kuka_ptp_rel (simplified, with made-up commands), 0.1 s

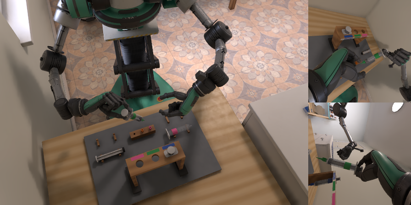R joints 48 33 -26 83 134 -59 -129, 601 -75 256, 64 74 -22, -54 64 55, 4, tips 14 34 124, 17 62 125, 7 45 63, -10 43 56, -21 38 54. L joints 63 35 -37 81 96 -74 52, 573 65 223, -41 -83 -37, -86 22 46, 21, tips 15 -22 124, 15 -72 125, 6 -43 74, -10 -40 66, -22 -39 60. Torso joints 230. Base. Camera 1027 -22 1000, -52 6 -85, 17 98 -3

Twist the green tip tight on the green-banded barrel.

R: PTP_REL {A1 -0.92, A2 -2.51, A3 1.80, A4 -1.57, A5 2.67, A6 0.06, A7 0.59}
R: GRIP(0.0)
L: PTP_REL {A1 4.24, A2 -0.47, A3 -1.76, A4 -1.27, A5 -1.50, A6 -4.55, A7 4.80}
L: GRIP(20.8)
